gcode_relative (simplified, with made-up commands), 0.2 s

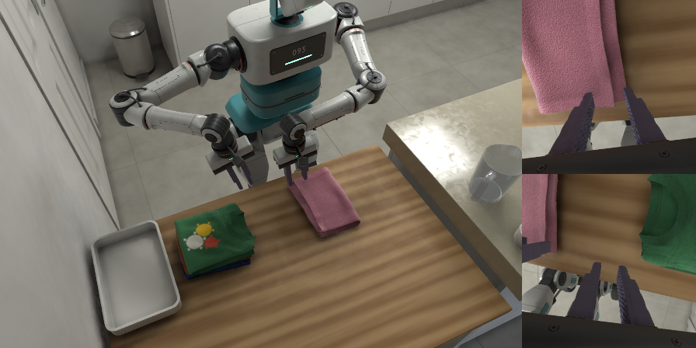R 356 -312 936, 6 24 -97, -9 -97 -24, 24. L 373 -128 860, 0 11 -99, -10 -99 -11, 44. Base. Camera 1084 -624 1952, -56 28 -78, 48 88 -2

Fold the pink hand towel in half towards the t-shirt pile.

T2 G91 G1 X-0.2 Y-5.8 Z-5.9 A0.1 B0.5 C-0.2 S44.0
